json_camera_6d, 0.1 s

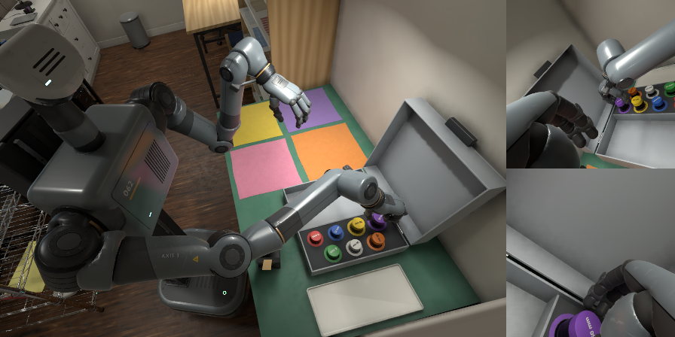R 387 143 768, 14 63 76, 99 -11 -9, 48, tips 17 15 124, 26 79 125, 6 79 125, -13 41 63. L 111 -147 761, 28 64 72, -80 -26 54, 48, tips 16 -15 123, 26 -79 125, 6 -80 125, -15 -79 121. Base. Camera 1599, -13 -58 -80
{"right": {"position": [0.387, 0.143, 0.768], "rotation": [-0.033, -0.764, 0.644, 0.990, -0.114, -0.085], "gripper": 0.048, "thumb": [0.017, 0.015, 0.124], "index": [0.026, 0.079, 0.125], "middle": [0.006, 0.079, 0.125], "ring": [-0.013, 0.041, 0.063]}, "left": {"position": [0.111, -0.147, 0.761], "rotation": [-0.531, 0.725, -0.438, -0.801, -0.262, 0.538], "gripper": 0.048, "thumb": [0.016, -0.015, 0.123], "index": [0.026, -0.079, 0.125], "middle": [0.006, -0.080, 0.125], "ring": [-0.015, -0.079, 0.121]}, "base": [0.000, 0.000, 0.000]}

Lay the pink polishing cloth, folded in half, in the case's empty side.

{"right": {"position": [0.387, 0.139, 0.762], "rotation": [-0.033, -0.764, 0.644, 0.990, -0.114, -0.085], "gripper": 0.048, "thumb": [0.016, 0.014, 0.124], "index": [0.027, 0.079, 0.125], "middle": [0.006, 0.079, 0.125], "ring": [-0.013, 0.040, 0.066]}, "left": {"position": [0.110, -0.147, 0.761], "rotation": [-0.531, 0.726, -0.438, -0.801, -0.262, 0.538], "gripper": 0.048, "thumb": [0.016, -0.015, 0.123], "index": [0.026, -0.079, 0.125], "middle": [0.006, -0.079, 0.125], "ring": [-0.015, -0.079, 0.121]}, "base": [0.000, 0.000, 0.000]}
